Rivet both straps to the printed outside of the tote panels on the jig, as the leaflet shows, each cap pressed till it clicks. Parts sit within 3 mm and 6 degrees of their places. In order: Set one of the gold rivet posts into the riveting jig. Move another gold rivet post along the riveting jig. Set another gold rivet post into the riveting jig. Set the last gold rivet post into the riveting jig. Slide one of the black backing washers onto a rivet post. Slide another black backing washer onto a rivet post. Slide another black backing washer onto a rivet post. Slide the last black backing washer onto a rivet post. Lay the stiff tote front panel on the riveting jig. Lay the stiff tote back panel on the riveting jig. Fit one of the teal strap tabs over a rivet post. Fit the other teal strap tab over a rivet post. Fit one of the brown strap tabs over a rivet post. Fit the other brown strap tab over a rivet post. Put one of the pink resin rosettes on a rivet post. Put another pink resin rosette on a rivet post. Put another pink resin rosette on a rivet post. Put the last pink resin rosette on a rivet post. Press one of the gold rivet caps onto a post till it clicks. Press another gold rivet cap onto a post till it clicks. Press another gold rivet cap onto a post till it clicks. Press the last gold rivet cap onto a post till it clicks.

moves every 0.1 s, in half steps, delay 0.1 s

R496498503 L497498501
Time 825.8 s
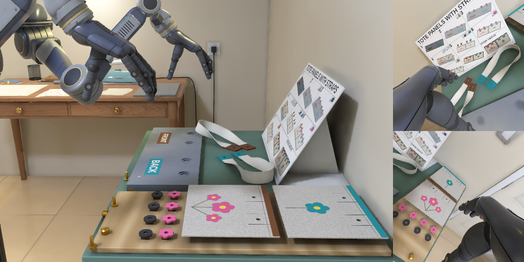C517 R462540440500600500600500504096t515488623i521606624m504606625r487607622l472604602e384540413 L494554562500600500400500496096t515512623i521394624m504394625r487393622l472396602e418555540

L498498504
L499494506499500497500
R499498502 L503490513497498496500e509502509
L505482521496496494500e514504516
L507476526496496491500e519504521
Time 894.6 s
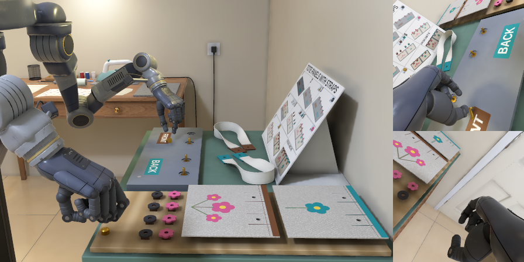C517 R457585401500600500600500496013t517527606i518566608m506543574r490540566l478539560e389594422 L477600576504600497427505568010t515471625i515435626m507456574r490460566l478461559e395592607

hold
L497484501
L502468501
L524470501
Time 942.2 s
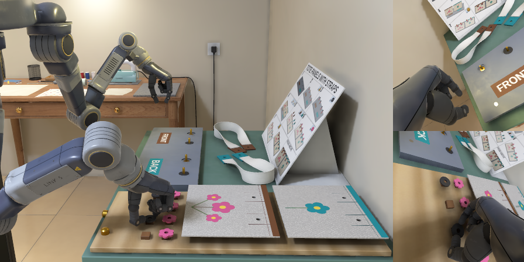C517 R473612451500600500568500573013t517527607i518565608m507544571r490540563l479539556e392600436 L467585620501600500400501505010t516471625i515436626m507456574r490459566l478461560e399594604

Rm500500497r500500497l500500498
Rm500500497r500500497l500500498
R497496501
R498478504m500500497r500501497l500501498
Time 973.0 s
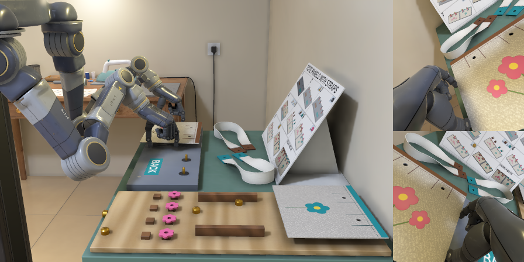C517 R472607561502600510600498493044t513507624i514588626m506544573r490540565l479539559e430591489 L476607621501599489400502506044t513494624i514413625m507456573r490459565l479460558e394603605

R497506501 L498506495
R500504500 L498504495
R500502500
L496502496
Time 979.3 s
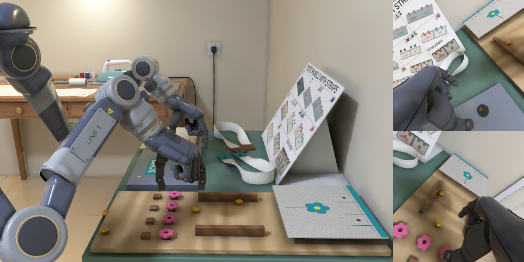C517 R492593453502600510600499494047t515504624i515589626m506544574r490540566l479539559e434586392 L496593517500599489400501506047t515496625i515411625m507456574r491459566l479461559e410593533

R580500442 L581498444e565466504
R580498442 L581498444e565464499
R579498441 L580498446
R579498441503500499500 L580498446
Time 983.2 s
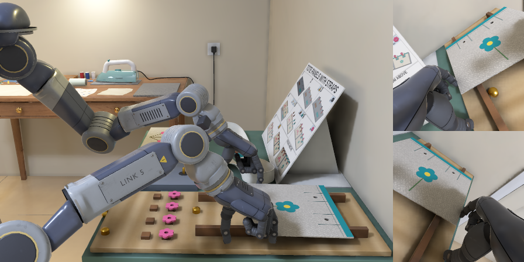C517 R522607425503599510600497495048t515504624i515590626m506544574r490540566l479539559e433584380 L525607486502599490400502505047t515496625i515411625m507456574r491459566l479461559e433585524

R521502486 L521502511
R546500489 L546500503i499500500
R565498495 L564498496
R573498496i500501500 L572498494e556450486
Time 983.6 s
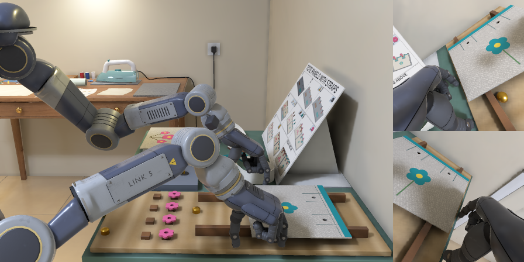C517 R529608423502599510600498495047t515504624i515589625m506544574r490540566l479539559e435582380 L532608488501599490400502505047t515496625i515411625m507456574r491459566l479461559e435583524

R563498495 L564496496
R547496496 L547496499
R523496498 L523496498
hold
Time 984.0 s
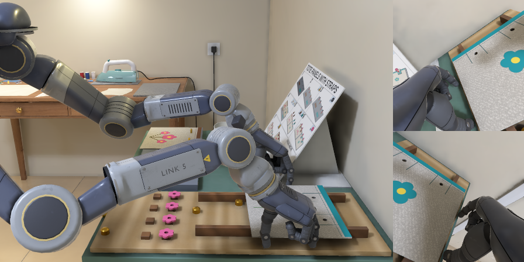C517 R542608422502599510600498495047t515504624i515589625m506544574r490540566l479539559e444573384 L545608487501599490400501506047t515496625i515411625m507456574r491459566l479461559e446574521

hold
hold
hold
hold
R498500499
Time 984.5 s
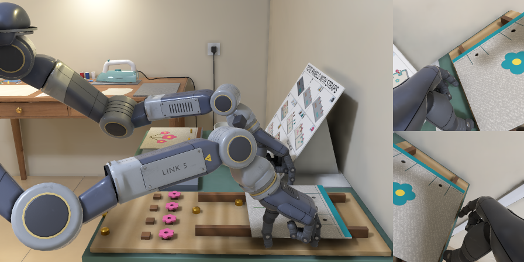C517 R542608422503599510600498495048t515504624i515589625m506544574r490540566l479539559e445572384 L545608487501599490400502505047t515496625i515411625m507456574r491459566l479461559e446573521

R499500497
hold
hold
hold
R499498506 L499500493
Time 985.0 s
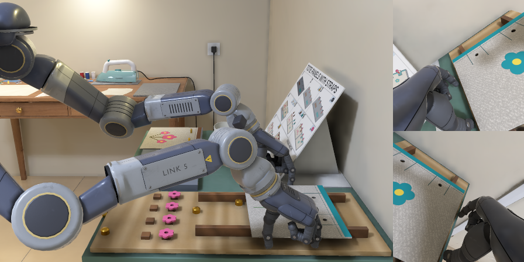C517 R543608422503599510600498495048t515504624i515589625m506544574r490540566l479539559e445572384 L545608487501599490400502505047t515496625i515411625m507456574r491459566l479461559e446573521

R498498513 L501500489
R498498513501500498500 L501498489501500498500
R497498510 L498498490
R499498506 L496500491
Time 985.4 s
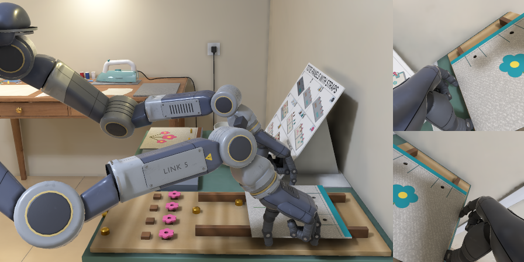C517 R543608424503599511600497495048t515504624i515589625m506544574r490540566l479539559e445572385 L546608485502599490400502505047t515496625i515411625m507456574r491459566l479461559e447573520

R497494505 L496496494
R496478504 L496478496
R493462505t502500500 L493462496t502500500
R478458509i501499500 L477458502
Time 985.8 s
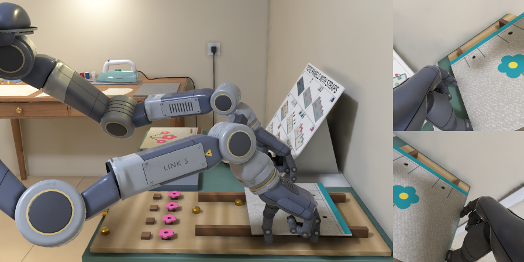C517 R543605425503599510600497495047t513504624i514590625m506544574r490540566l479539559e445572386 L546605485502600490400503505047t513496624i514411625m507456574r491459566l479461559e447573520

R457466514t503500500 L454466506
R432478520e477528484 L431480513t503500500i502500501
R413488526e468536484 L415488518
R405494529t503500500i501500500 L407494521
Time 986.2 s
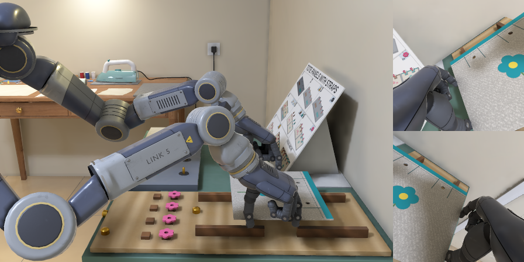C517 R532599427504599511600497495047t514504624i515589625m506544574r490540566l479539559e442575383 L535599487503599490400503505047t514495624i514410626m507456574r491459566l479461559e442577524

R405496529t504500500 L405498520t502499500i501500500e439542523
R405498529 L403500519t502494500i501504500m500500499l500500499
R405498529 L403498519t502490500i501509500m500500497r499500497l500500498
R404498530 L404498522t502490500i501510500l501500497
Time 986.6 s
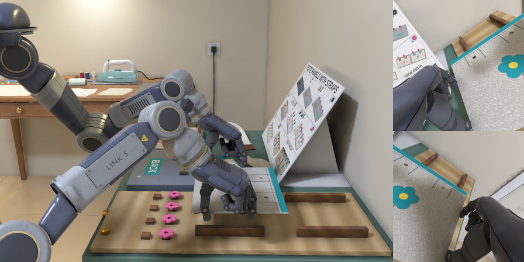C517 R511599433504599511600497495048t514504624i514589625m506544574r490540566l479539559e433585381 L514599493503599490400504505044t513493624i514411626m507456573r490459565l479461559e428587529

R405498533 L405498524t502496500i501506500m500500497r500500497
R409498539t505501500i502501500e473520509 L407498530t502501500i501501500m500500497r500500497l501499497
R412498546e480516513 L411500536t502504500i501499500m500500497
R418500553t505502501e487512521 L416500543t502504500i501498500r500499498l500499499
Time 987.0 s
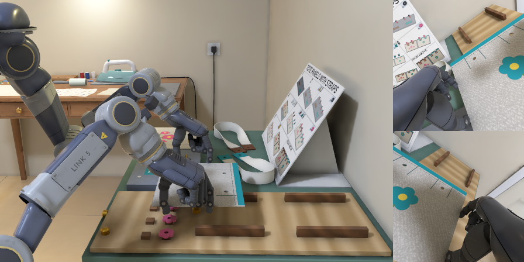C517 R491598440504599511600497495048t514504624i515589625m506544574r490540566l479539559e424591383 L494598500503599490400504504037t514488624i514416626m507456569r490459561l479461555e411596527

R422500562 L422500553t501504500i501498500m499500500r500499500
R431500571t506501501 L431500562i501498500m500500502r500500501l500500501
R442500581 L440500571t502504500r500500502l500500502
R456500588i500500501 L456500579i501498500m500500502r500500502
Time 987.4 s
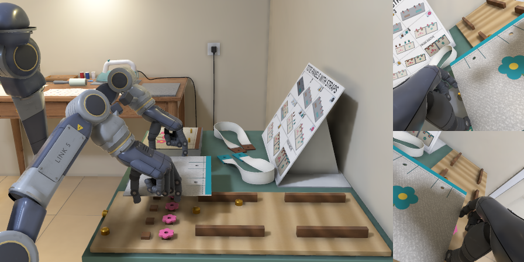C517 R476598453504599511600497495047t515504625i516589625m506544574r490540566l479539559e422594388 L479598514503599490400503504041t513491624i514414625m506456569r490459561l479460555e397601520

R469500594 L469502585m500500502r500500502l500500502e487496518
R480500598 L480502589m500500502
R489498598501500503500t502502500i500497500 L488500590499500502500r500501501
R494500597t501506500i500493500m500500498r500500497l500501498e532462570 L493502590m500500501r500501501l500501501
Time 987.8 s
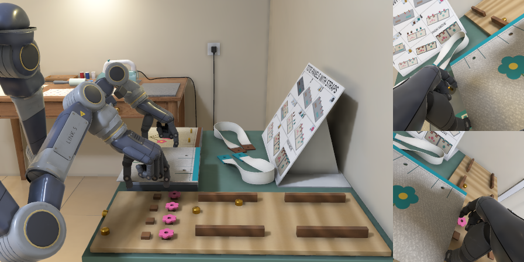C517 R470599474503599510600498495048t515504625i515589626m506544574r490540566l479539559e429589401 L473599534502599490400503505043t513493624i513413625m506456572r490459563l478460557e393601522

R495502596t501508500i501492500m500500497l500500497e524462568 L494504589
R494504584i501492500m500500497r500500497l501500497e513468563 L493506577m500500501r500500501
R495510569i501497500m500500497r500500497l501500498 L494510562
R496518547t502501500i501501500m500500497l500500498 L496520540500502500500
